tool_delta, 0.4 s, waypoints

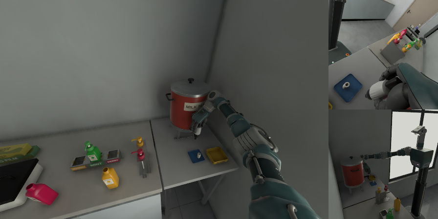R 215 523 509, 0 100 0, -89 0 -45, 39, tips 14 20 124, 24 75 125, 6 73 126, -10 40 58, -22 40 52. Base. Camera 724, 0 59 81, 100 0 0

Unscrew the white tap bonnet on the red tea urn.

R501499501500501577511t501495500i500505500m500508499r500501505l501499505 B500500499
